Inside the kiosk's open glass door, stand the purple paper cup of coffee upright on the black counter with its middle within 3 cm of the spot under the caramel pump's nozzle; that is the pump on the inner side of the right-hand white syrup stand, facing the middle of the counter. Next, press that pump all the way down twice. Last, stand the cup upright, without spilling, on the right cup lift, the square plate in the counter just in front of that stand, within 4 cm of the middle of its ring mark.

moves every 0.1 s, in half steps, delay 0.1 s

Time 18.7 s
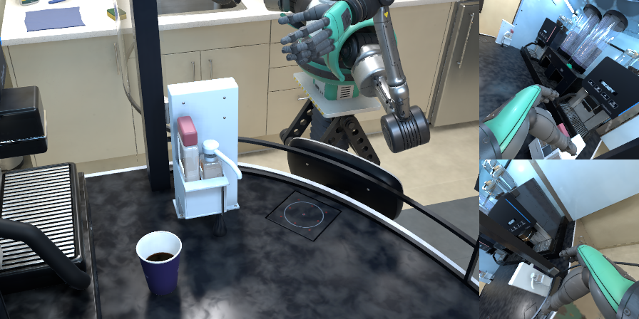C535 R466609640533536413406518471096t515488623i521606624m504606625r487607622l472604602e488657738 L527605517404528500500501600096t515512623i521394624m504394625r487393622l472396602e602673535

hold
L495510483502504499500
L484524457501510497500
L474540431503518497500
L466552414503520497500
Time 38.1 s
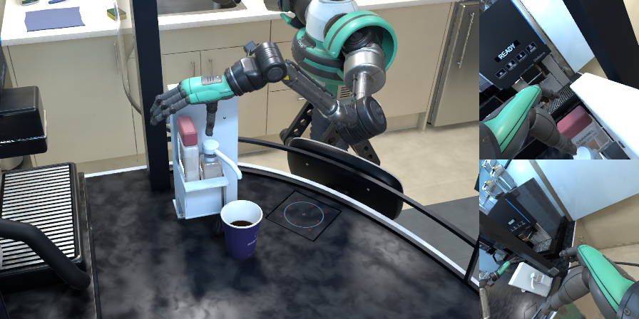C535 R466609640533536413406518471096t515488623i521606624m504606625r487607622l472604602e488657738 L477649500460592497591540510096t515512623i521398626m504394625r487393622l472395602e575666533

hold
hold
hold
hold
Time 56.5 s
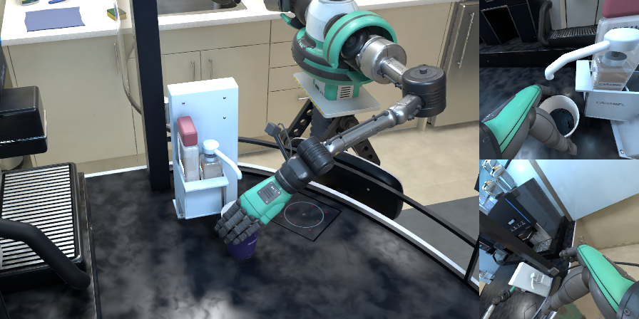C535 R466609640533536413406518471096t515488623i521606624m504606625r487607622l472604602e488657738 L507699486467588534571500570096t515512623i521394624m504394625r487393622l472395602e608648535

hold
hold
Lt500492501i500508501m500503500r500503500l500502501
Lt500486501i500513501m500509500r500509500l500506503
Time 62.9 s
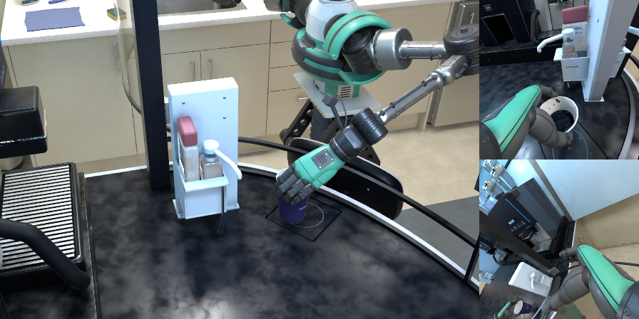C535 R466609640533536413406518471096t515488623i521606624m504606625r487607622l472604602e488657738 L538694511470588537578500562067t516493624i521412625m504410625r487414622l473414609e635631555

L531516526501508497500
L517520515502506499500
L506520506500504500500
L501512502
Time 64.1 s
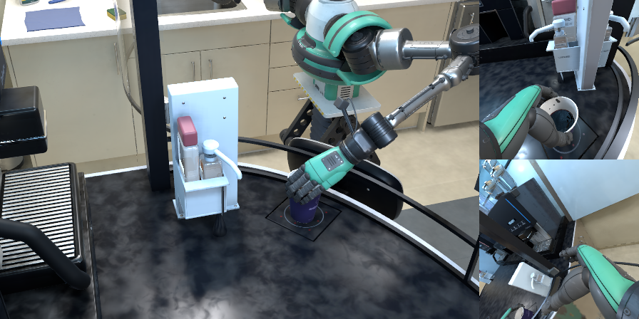C535 R466609640533536413406518471096t515488623i521606624m504606625r487607622l472604602e488657738 L544699516473588538581500558067t515493624i521412625m504410625r487414622l473414609e640633559

Lt500501500i500499500m500499500r500499500
Li500499500l500499500
Lt500501500i500498500m500498500r500498500l500498500
Lt500502500i500498500m500498500r500497500l500497500
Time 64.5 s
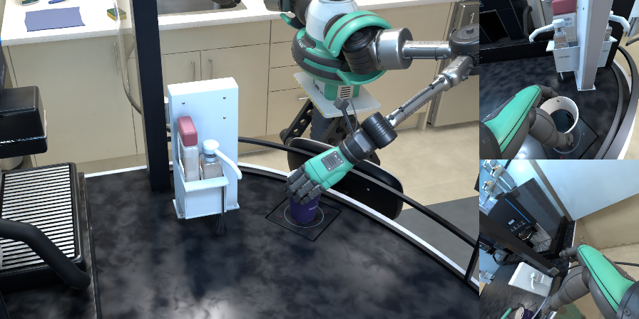C535 R466609640533536413406518471096t515488623i521606624m504606625r487607622l472604602e488657738 L544699516473588538581500558071t516495624i521410625m504408625r487413622l473413609e640633559

Lt500503500i500496500m500496500r500496500l500496500
Lt500511500i500492500m500491500r500490500l500491497
Lt500514499i500487499m500487500r500486500l500488495
Lt500514498r500486500l500489495
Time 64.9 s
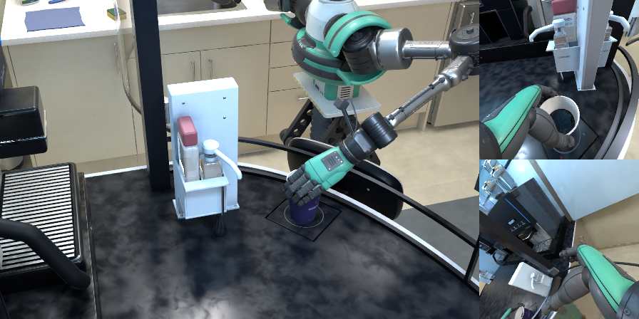C535 R466609640533536413406518471096t515488623i521606624m504606625r487607622l472604602e488657738 L544699516473588538581500558092t515506624i521400625m503398626r487401622l473403606e640633559

Lt500507499l499493496
Lt500502500
hold
hold
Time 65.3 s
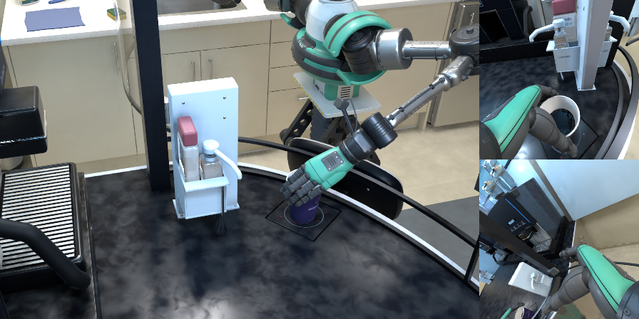C535 R466609640533536413406518471096t515488623i521606624m504606625r487607622l472604602e488657738 L544699516473588538581500558096t515513623i521395624m503394625r487393622l472399604e640633559

hold
hold
hold
hold
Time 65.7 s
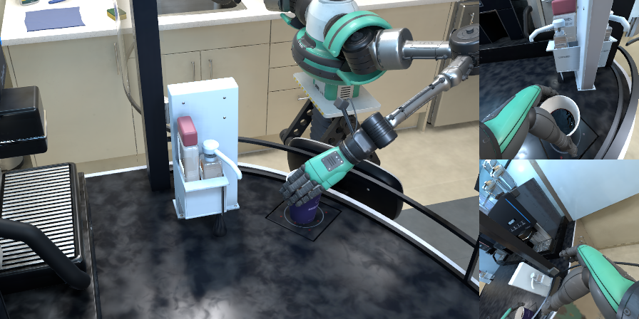C535 R466609640533536413406518471096t515488623i521606624m504606625r487607622l472604602e488657738 L544699516473588538581500558096t515513623i521395624m503394625r487393622l472399604e640633559

hold
hold
hold
hold
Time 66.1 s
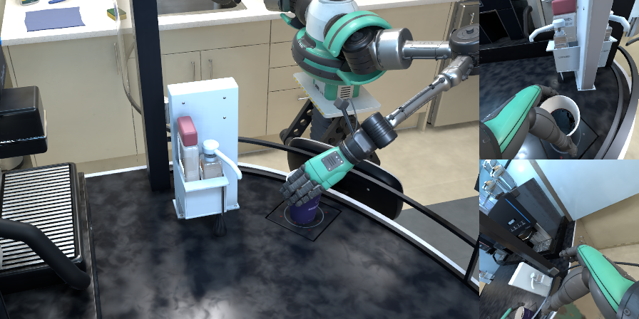C535 R466609640533536413406518471096t515488623i521606624m504606625r487607622l472604602e488657738 L544699516473588538581500558096t515513623i521395624m503394625r487393622l472399604e640633559

hold
hold
hold
hold
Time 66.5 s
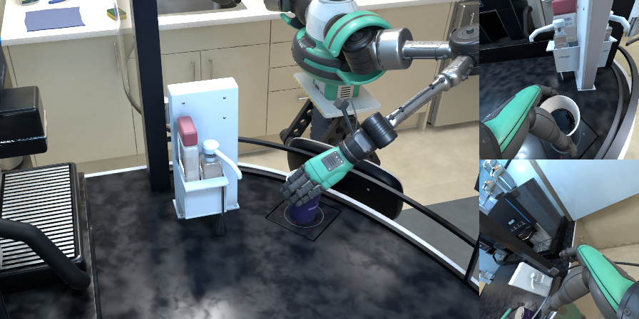C535 R466609640533536413406518471096t515488623i521606624m504606625r487607622l472604602e488657738 L544699516473588538581500558096t515513623i521395624m503394625r487393622l472399604e640633559

hold
L505488494500502500500
L510472486497504499500
L515448481494506500500
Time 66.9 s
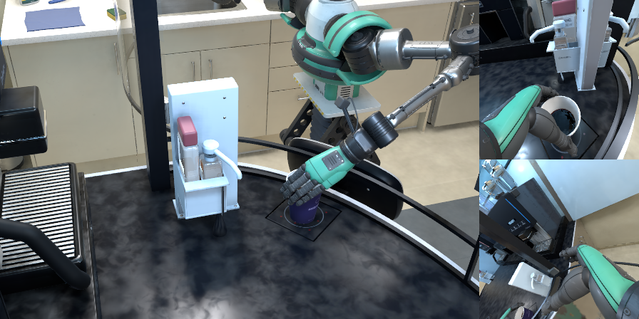C535 R466609640533536413406518471096t515488623i521606624m504606625r487607622l472604602e488657738 L545697514474589538582500557096t515513623i521395624m503394625r487393622l472399604e641633560

L516430478494508500500e511512507
L514412483494512502500
L507400489494514502500e506518498
L501400497494512502500e503516495
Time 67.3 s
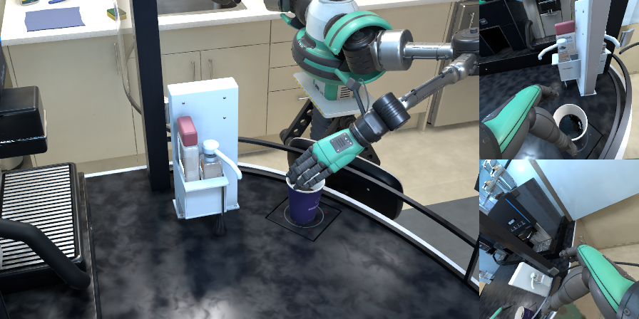C535 R466609640533536413406517471096t515488623i521606624m504606625r487607622l472604602e488657738 L548679511476590536586504550096t515513623i521395624m503393625r487393622l472399604e642636561

L497410503495510504500e498508492
L494426506497508503500
L494442508499508503500
L495464506499504503500
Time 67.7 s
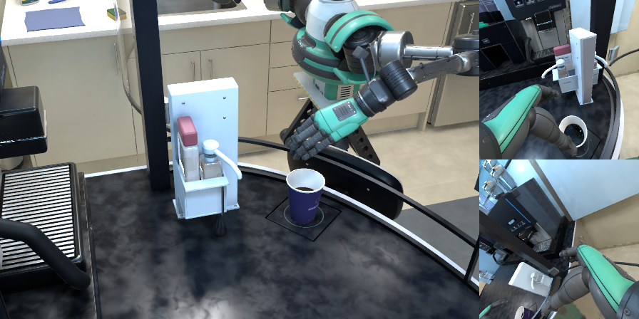C535 R466609640533536413406517471096t515488623i521606624m504606625r487607622l472604602e488656738 L547663512476591534589507545096t516513623i521395624m503393625r487393622l472399604e642636559

L499484503
hold
hold
hold
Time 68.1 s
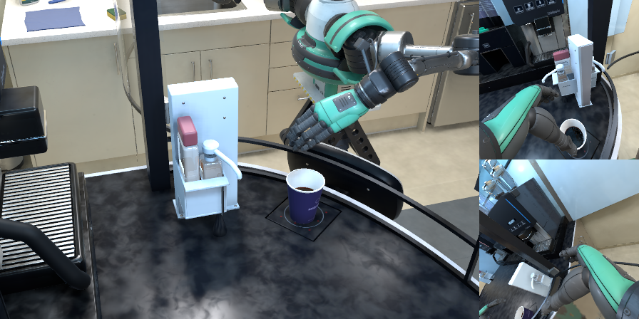C535 R466609640533536413406518471096t515488623i521606624m504606625r487607622l472604602e488656738 L547661512476591534589507544096t516513623i521395624m503393625r487393622l472399604e642636559

hold
hold
hold
hold
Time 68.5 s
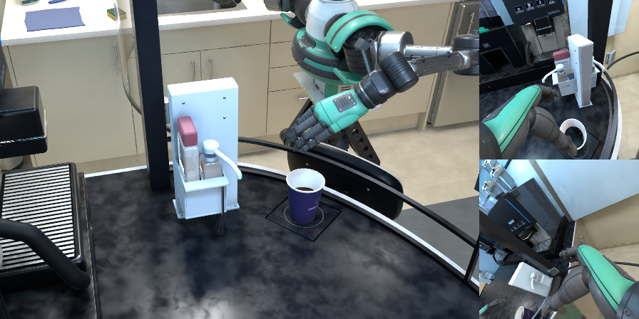C535 R466609640533536413406518471096t515488623i521606624m504606625r487607622l472604602e488656738 L547661512475591534589508544096t516513623i521395624m503393625r487393622l472399604e642636559

hold
hold
hold
hold
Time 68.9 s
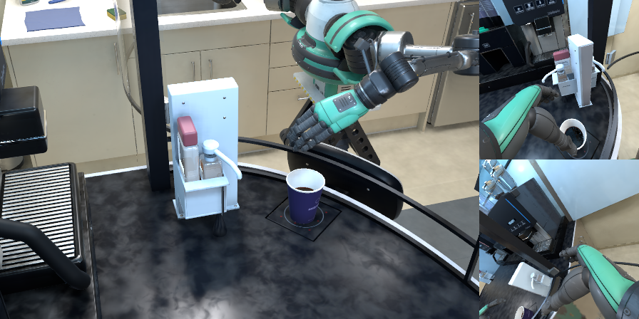C535 R466609640533536413406518471096t515488623i521606624m504606625r487607622l472604602e488656738 L547661512475591534589508544096t515513623i521395624m503393625r487393622l472399604e642636559

hold
hold
L500500500
hold
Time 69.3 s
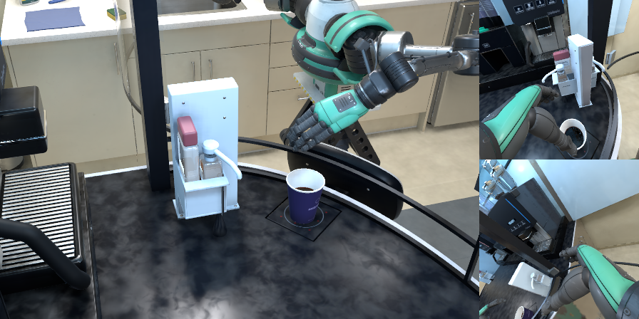C535 R466609640533536413406518471096t515488623i521606624m504606625r487607622l472604602e488656738 L547661512475591534589508544096t515513623i521395624m503393625r487393622l472399604e642636559

done
